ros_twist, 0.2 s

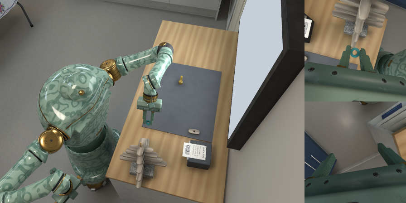R 338 -366 121, 0 0 -100, 9 100 0, 110. L 468 72 206, 16 -47 -87, -94 -33 1, 24. Base. Camera 770 -401 1239, -28 47 -84, 87 49 -1

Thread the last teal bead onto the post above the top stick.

right_twist: {linear: {x: 0.000, y: 0.000, z: 0.000}, angular: {x: 0.00, y: 0.00, z: 0.00}}
right_gripper: {position: 0.110}
left_twist: {linear: {x: 0.047, y: -0.121, z: 0.170}, angular: {x: 0.04, y: -0.02, z: 0.66}}
left_gripper: {position: 0.000}
cmd_vel: {linear: {x: 0.000, y: 0.000}, angular: {z: 0.00}}
